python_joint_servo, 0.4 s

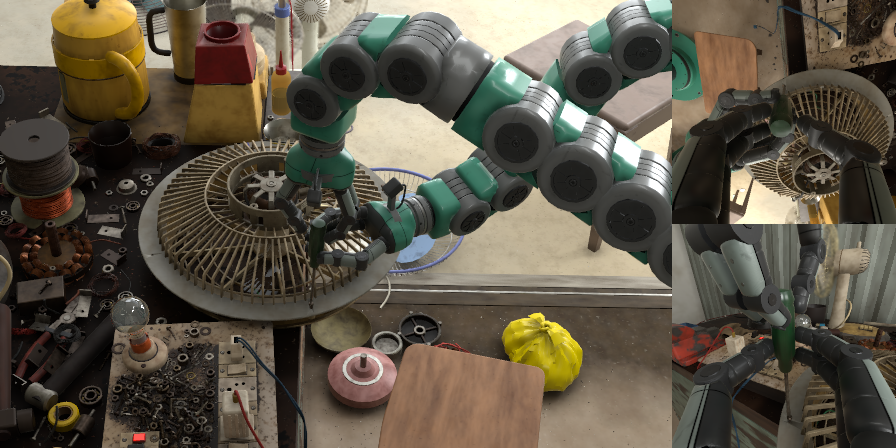R joints -28 19 8 24 141 23 -84, 787 242 185, 64 76 3, 76 -65 3, 17, tips 0 -17 145, 12 17 147, -12 17 146. L joints 26 22 -14 0 12 37 -164, 792 246 229, 4 0 -100, 98 20 4, 25, tips 0 22 145, 12 -20 146, -12 -20 147. Camera 435 1195 1163, 24 -70 -67, -94 -35 3
right.servo_j([-0.482, 0.334, 0.138, 0.425, 2.461, 0.393, -1.460])
right.gripper.move(0.017)
right.move_thumb(0.000, -0.017, 0.145)
right.move_index(0.012, 0.017, 0.147)
right.move_middle(-0.012, 0.017, 0.146)
left.servo_j([0.448, 0.379, -0.245, 0.000, 0.211, 0.638, -2.855])
left.gripper.move(0.025)
left.move_thumb(0.000, 0.022, 0.145)
left.move_index(0.012, -0.020, 0.146)
left.move_middle(-0.012, -0.020, 0.147)

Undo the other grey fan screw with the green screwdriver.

right.servo_j([-0.481, 0.334, 0.138, 0.425, 2.459, 0.393, -1.459])
right.gripper.move(0.002)
right.move_thumb(0.000, -0.001, 0.138)
right.move_index(0.012, 0.004, 0.142)
right.move_middle(-0.012, 0.007, 0.142)
left.gripper.move(0.015)
left.move_thumb(0.000, 0.016, 0.145)
left.move_index(0.012, -0.019, 0.147)
left.move_middle(-0.012, -0.013, 0.147)
